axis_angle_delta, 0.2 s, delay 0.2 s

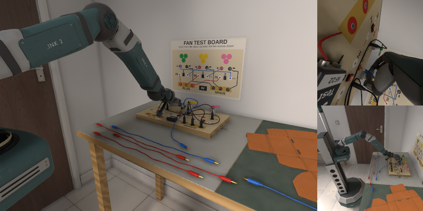R 798 -244 56, 47 -73 -50, 84 54 0, 0, tips 18 37 106, 19 56 108, 7 45 62. Base. Camera -124 -415 364, 90 30 -31, 31 -95 -3

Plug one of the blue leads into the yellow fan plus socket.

position: 0.0 -0.1 0.2; rotation: -0.87 -0.20 -0.44 0.2; thumb: 0.1 0.5 -0.2; index: 0.1 -0.6 -0.4; middle: 0.0 0.0 0.0
base: 0.0 0.0 0.0
